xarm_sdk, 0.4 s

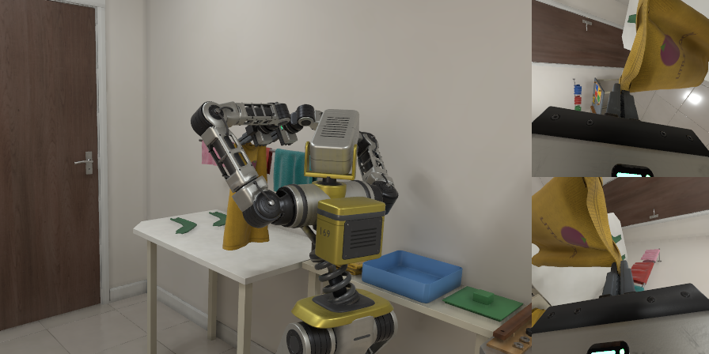R 467 -33 504, 85 21 -49, 48 11 87, 4. L 436 93 505, 84 21 -49, -48 -12 -87, 3. Base. Camera -1075 869 649, 85 -50 -16, -50 -87 4
right.set_servo_cartesian([467.3, -32.7, 504.0, 119.4, -0.1, 103.7])
right.set_gripper_position(28)
left.set_servo_cartesian([435.5, 92.6, 505.1, -119.6, 0.3, -76.0])
left.set_gripper_position(23)
base.move(0.0, 0.0, 0.0)

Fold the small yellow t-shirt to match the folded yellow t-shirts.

right.set_servo_cartesian([525.4, -50.2, 495.5, 116.1, -0.1, 103.7])
right.set_gripper_position(9)
left.set_servo_cartesian([492.7, 75.4, 496.6, -115.7, 0.1, -75.9])
left.set_gripper_position(0)
base.move(0.0, -0.1, 0.0)
